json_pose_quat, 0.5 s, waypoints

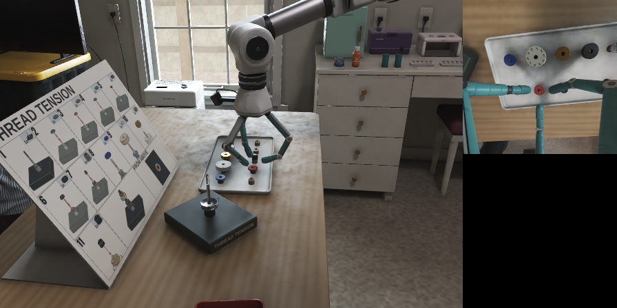R 546 -260 13, 0 0 -100, -41 -91 0, 37, tips 0 -25 167, 22 13 167, -22 12 167. Base. Camera 300 582 494, 30 -84 -45, -95 -32 -3
{"arm": {"position": [0.546, -0.260, 0.013], "rotation": [0.000, 0.977, -0.212, 0.000], "gripper": 0.037, "thumb": [0.000, -0.025, 0.167], "index": [0.022, 0.013, 0.167], "middle": [-0.022, 0.012, 0.167]}, "base": [0.000, 0.000, 0.000]}

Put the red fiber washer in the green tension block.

{"arm": {"position": [0.546, -0.258, -0.004], "gripper": 0.031, "thumb": [0.000, -0.022, 0.166], "index": [0.019, 0.011, 0.166], "middle": [-0.019, 0.011, 0.166]}}
